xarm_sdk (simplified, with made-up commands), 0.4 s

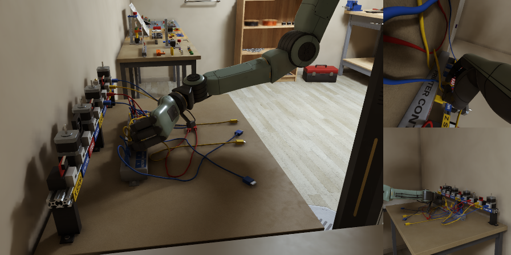R 350 627 53, 54 76 -37, -80 60 7, 0, tips 19 41 128, 25 66 132, 8 54 76, -13 52 68. Base. Camera -262 1023 434, 62 -65 -43, -73 -69 -1
arm.set_servo_cartesian([350.1, 627.5, 52.5, 169.5, 67.6, -136.7])
arm.set_gripper_position(3)
arm.move_thumb(19.0, 40.7, 128.3)
arm.move_index(25.1, 66.2, 132.4)
arm.move_middle(8.3, 54.0, 75.8)
arm.move_ring(-13.5, 52.0, 67.5)
base.move(0.0, 0.0, 0.0)

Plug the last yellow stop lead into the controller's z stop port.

arm.set_servo_cartesian([351.3, 627.0, 44.8, 166.0, 67.2, -140.3])
arm.set_gripper_position(0)
arm.move_thumb(25.0, 63.4, 115.5)
arm.move_index(29.6, 42.1, 114.3)
arm.move_middle(8.3, 54.0, 75.7)
arm.move_ring(-13.5, 52.1, 67.6)
base.move(0.1, 0.0, 0.0)
